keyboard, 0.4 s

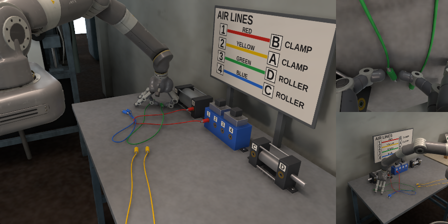R -32 554 1249, -1 96 27, -97 -7 22, 26, tips 0 -26 158, 30 122 160, 0 24 160, -30 122 160. Base. Camera 560, 0 43 90, 100 0 0

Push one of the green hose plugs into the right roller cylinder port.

> f1 x7 thumb 0 5 0 middle 0 -5 0 ring 0 1 0
